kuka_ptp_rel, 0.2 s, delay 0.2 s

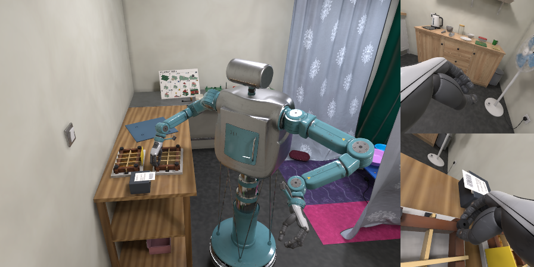R joints -40 47 32 110 69 -47 -23, 298 -483 67, 0 0 -100, 98 20 0, 17, tips 15 31 124, 23 64 125, 6 62 125. L joints 80 81 -106 122 0 -62 172, 505 423 221, 78 -26 -57, -31 -95 0, 13, tips 15 -33 124, 21 -61 125, 4 -61 125. Torso joints 370. Base. Camera 1219 625 1020, -68 -56 -47, -63 78 -1

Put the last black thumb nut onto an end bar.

R: PTP_REL {A1 7.41, A2 -9.79, A3 -2.30, A4 4.56, A5 -20.56, A6 -12.23, A7 18.72}
R: GRIP(2.4)
L: GRIP(12.9)
